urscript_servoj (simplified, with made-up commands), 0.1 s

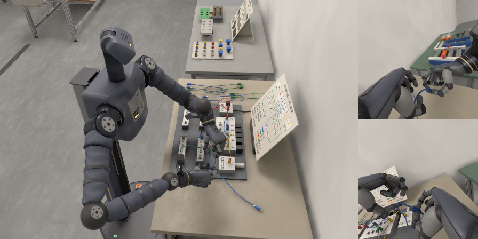R joints 39 65 -66 123 22 -16 116, 482 -107 202, 8 89 -44, 99 -10 -2, 2, tips 18 34 107, 21 56 108, 7 45 63, -10 42 56, -22 42 51. L joints 42 14 -45 114 39 -76 36, 487 -77 245, -2 -39 -92, -82 53 -21, 13, tips 17 -27 106, 18 -66 108, 6 -44 74, -10 -40 66, -21 -39 59. Torso joints 748. Base. Camera 649 -961 1250, -24 71 -66, 96 29 -4
right: servoj([0.6848, 1.1409, -1.1586, 2.1439, 0.3836, -0.2867, 2.0285])
right: rq_move(250)
right: set_thumb([0.018, 0.034, 0.107])
right: set_index([0.021, 0.056, 0.108])
right: set_middle([0.007, 0.045, 0.063])
right: set_ring([-0.010, 0.042, 0.056])
right: set_little([-0.022, 0.042, 0.051])
left: servoj([0.7394, 0.2501, -0.7882, 1.9948, 0.6744, -1.3294, 0.6308])
left: rq_move(220)
left: set_thumb([0.017, -0.027, 0.106])
left: set_index([0.018, -0.066, 0.108])
left: set_middle([0.006, -0.044, 0.074])
left: set_ring([-0.010, -0.040, 0.066])
left: set_little([-0.021, -0.039, 0.059])
set_torso([0.748])
set_base([0.000, 0.000, 0.0000])

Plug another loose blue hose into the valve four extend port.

right: servoj([0.6856, 1.1403, -1.1593, 2.1439, 0.3841, -0.2869, 2.0280])
right: rq_move(255)
right: set_thumb([0.019, 0.041, 0.103])
right: set_index([0.021, 0.047, 0.102])
right: set_ring([-0.010, 0.043, 0.056])
left: servoj([0.7398, 0.2288, -0.7972, 1.9860, 0.6562, -1.3213, 0.6409])
left: rq_move(228)
left: set_thumb([0.017, -0.029, 0.105])
left: set_index([0.018, -0.062, 0.106])
left: set_middle([0.006, -0.043, 0.073])
left: set_ring([-0.010, -0.040, 0.065])
left: set_little([-0.021, -0.039, 0.058])
set_base([0.000, 0.000, 0.0001])
